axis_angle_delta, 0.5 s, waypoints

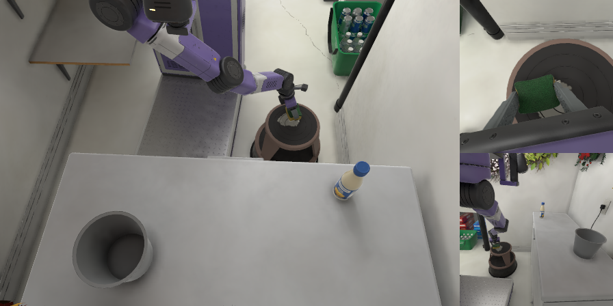R 86 553 403, -11 32 -94, 94 33 0, 71. Camera 983 430 1666, -44 -10 -89, -16 99 -4

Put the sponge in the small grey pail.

position: 5.9 2.3 0.8; rotation: -0.49 -0.87 -0.04 0.1; gripper: 7.0
